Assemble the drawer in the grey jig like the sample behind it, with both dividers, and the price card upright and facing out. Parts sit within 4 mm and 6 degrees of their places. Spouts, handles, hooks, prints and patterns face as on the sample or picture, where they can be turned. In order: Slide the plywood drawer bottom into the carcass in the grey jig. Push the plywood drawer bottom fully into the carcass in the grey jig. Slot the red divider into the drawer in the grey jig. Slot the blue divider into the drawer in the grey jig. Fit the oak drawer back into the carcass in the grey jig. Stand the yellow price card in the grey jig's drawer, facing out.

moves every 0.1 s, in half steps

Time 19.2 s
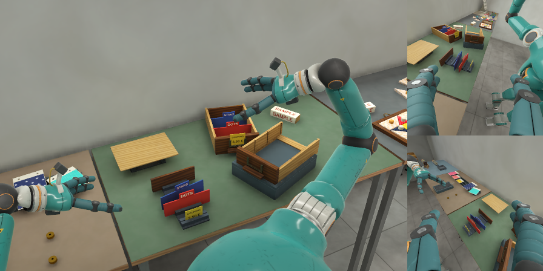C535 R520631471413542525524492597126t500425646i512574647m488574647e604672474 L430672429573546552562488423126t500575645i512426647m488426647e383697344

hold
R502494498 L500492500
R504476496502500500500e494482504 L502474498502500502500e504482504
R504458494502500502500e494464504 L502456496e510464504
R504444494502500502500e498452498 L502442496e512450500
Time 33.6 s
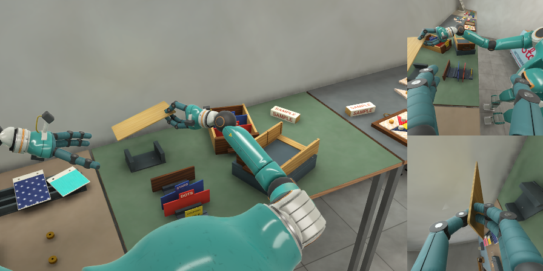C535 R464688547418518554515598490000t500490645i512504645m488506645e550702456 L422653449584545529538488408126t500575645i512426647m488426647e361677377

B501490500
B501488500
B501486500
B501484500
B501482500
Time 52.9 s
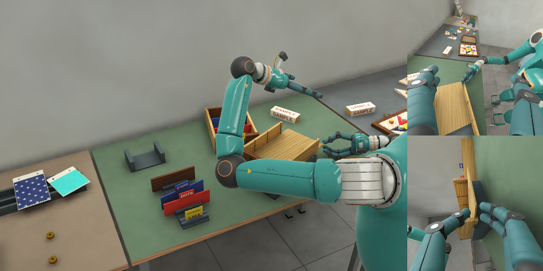C535 R610729548404517522517598498016t500483646i512516646m488516646e718732484 L574653525584545529538488408126t500575645i512426647m488426647e512677453

R523492503517488497500
R511490509524482495500
R502488514528478495500
R498488514529478493500
R498486514529478493500
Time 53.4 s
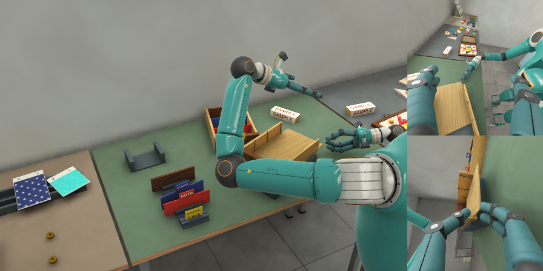C535 R612726551402519509520595525016t500483646i512516646m488516646e721728493 L574653525584545529538488408126t500575645i512426647m488426647e512677453

R498486514529478493500
R498486514529478493500
R498488514528478495500
R500488515528478495500
R500488515529478493500
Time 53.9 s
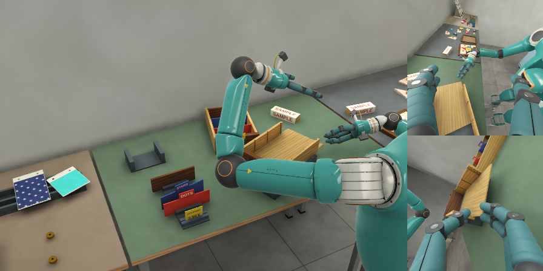C535 R612723555403524495517583554016t500483646i512516646m488516646e719723504 L574653525584545529538488408126t500575645i512426647m488426647e512677453

R498486514531478494500
R496488514529478493500
R495490515529478493500
R494494515529478493500
R490496513529478493500
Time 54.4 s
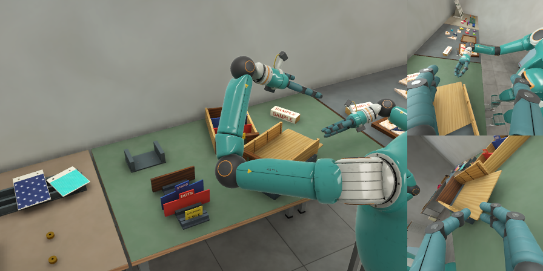C535 R611720558407533482508563577016t500483646i512516646m488516646e715717515 L574653525584545529538488408126t500575645i512426647m488426647e512677453

R488498512529478493500
R485502513529478493500
R485504513529478493500
R485502513528478495500
R485502513528478495500
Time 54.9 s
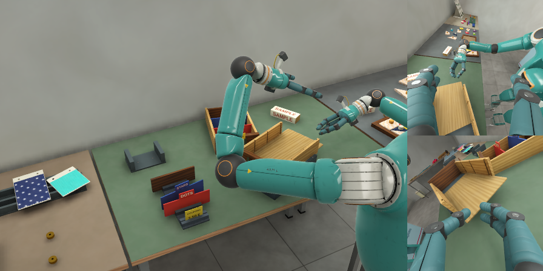C535 R607721562414544474492539592016t500483646i512516646m488516646e708710524 L574653525584545529538488408126t500575645i512426647m488426647e512677453

R485502513529478493500
R485502513529478493500
R484502512531478494500
R481508509529480493500
R481512505529480493500
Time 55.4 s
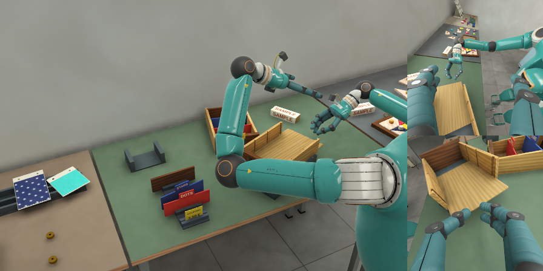C535 R602723565423557471474514596016t500483646i512516646m488516646e701703531 L574653525584545529538488408126t500575645i512426647m488426647e512677453

R479514502527480494500
R478514499521484496500
R483512499514488498500
R489508500510492498500
hold
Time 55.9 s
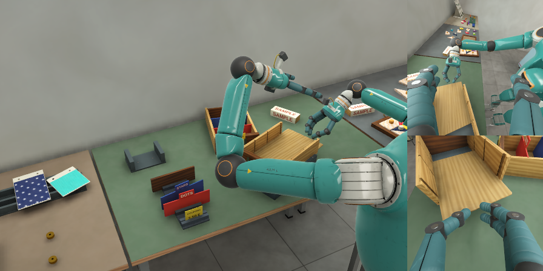C535 R598726565429564471463501593016t500483646i512516646m488516646e695701533 L574653525584545529538488408126t500575645i512426647m488426647e512677453

hold
hold
R496500498t500505500i500495500m500495500
R491502496
R483502488t500505500i500495500m500495500
R477500483t500505500i500495500m500495500e485510494
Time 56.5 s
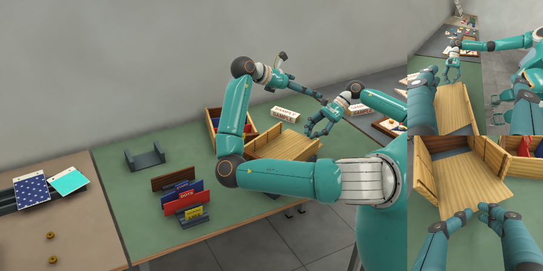C535 R596726564429564471463500593007t500488646i512512647m488512646e694701533 L574653525584545529538488408126t500575645i512426647m488426647e512677453

R471500476t500505500i500495500m500495500
R469500471t500505500i500495500m500495500
R469498471t500504500i500495500m500495500
R472498474t500510496i500493497m500493497
R476498476t500519490i500485493m500485493
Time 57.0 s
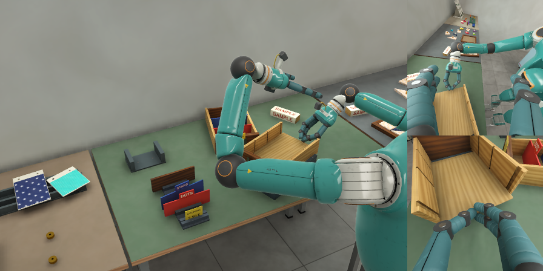C535 R588726557429564471463500593000t500495645i512505646m488505646e690703532 L574653525584545529538488408126t500575645i512426647m488426647e512677453

R480498480t500527482i500479488m500479488
R485500485i500480489m500480489
R487504485t500522485i500482490m500482490
R489508486i500481490m500482490
R488512488t500519487i500483491m500483491
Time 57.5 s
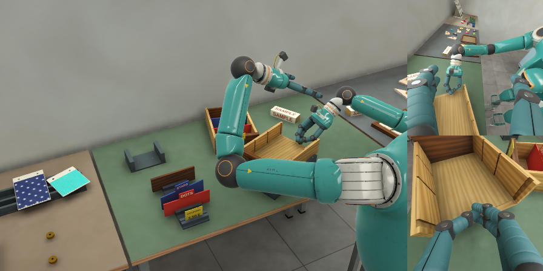C535 R584726553429564472463500593000t500500643i512502645m488502644e688704531 L574653525584545529538488408126t500575645i512426647m488426647e512677453

R488514488t500513491i500489494m500489494
R489518486t500507495i500494497m500494498
R487518485t500502499i500499500m500500501
R484520482t500497501i500503501m500504503
R483520479498500499500
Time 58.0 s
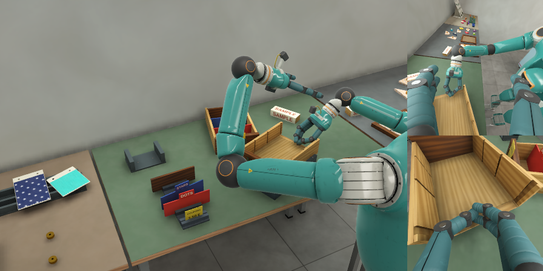C535 R583726552428564473464499593000t500497644i512503646m488502642e687704531 L574653525584545528538487408126t500575645i512426647m488426647e512677453

R483520479
R483518479t500499500m500504504
R483518479
Rt500499500
hold
Rt500499500
Rm500505505
Rt500498501
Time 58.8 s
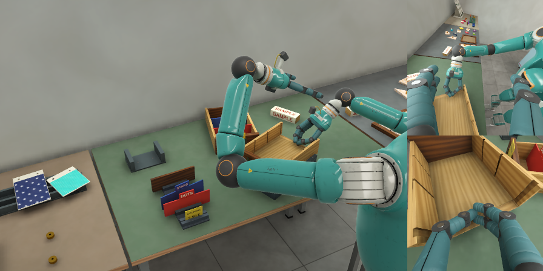C535 R582726552428565474464499593000t500496643i512505646m488502641e687704531 L574653525584546529538487408126t500575645i512426647m488426647e512677453

R485514480t500493502i500505501m500510506 L487500494
R489510484t500484502i500513501m500518506 L478500490
R493502490t500479502i500518501m500523506 L462500483
R501490498m500523506 L449500477
R511470505i500508500m500522505 L444498473
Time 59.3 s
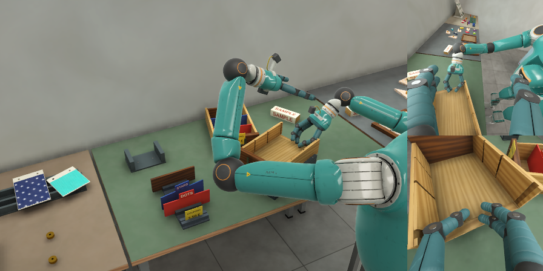C535 R582725551429565472464500593022t500480645i512520647m488517645e687704531 L566653522584545529538487408126t500575645i512426647m488426647e510677449

R522450510500500500500t500492500m500514503 L450498474
R525430507t500494500m500503500e511476514 L465498480
R522422501t500497500m500496500 L479502488
R512424483503502499500t500501500m500495499 L488504497
R506430466503502497500t500503500m500496499
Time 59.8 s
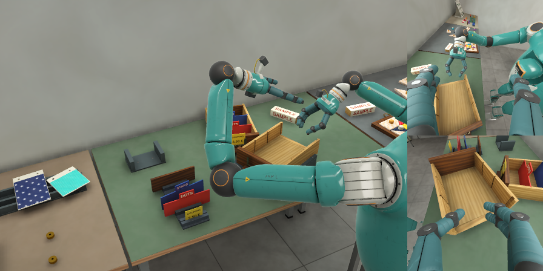C535 R587707551429565474464499593035t500473645i512523647m488526647e690697535 L558653518584545529538488408126t500575645i512426647m488426647e508676444

R502446451506500496500
R502466446506500496500t500502500
R502486455503502497500m500498500
R500498470t500501500
R500502485500500500500m500499500
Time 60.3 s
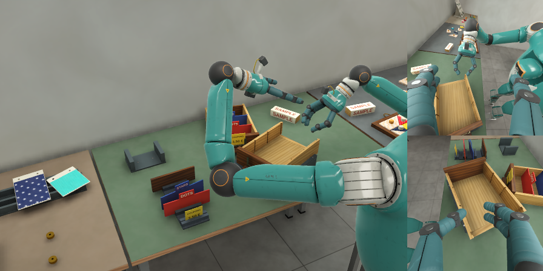C535 R587699539430568477466496594031t500476645i512523647m488523647e691695537 L558653518584545529538487408126t500575645i512426647m488426647e508676444

hold
hold
hold
hold
B500502500
B500505500
